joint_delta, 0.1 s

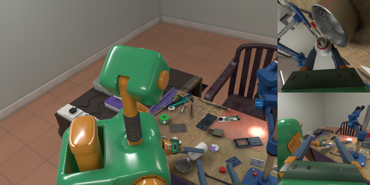R joints 17 30 24 132 -59 90 -11, 266 -73 349, 7 99 -10, 96 -10 -25, 80. L joints -49 17 7 117 -148 -1 -139, 321 247 45, 94 -2 -34, -27 58 -77, 44. Torso joints 771. Camera 51 -585 1018, 4 81 -59, 99 -11 -9

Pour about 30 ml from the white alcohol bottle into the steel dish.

L498502494492496475496496
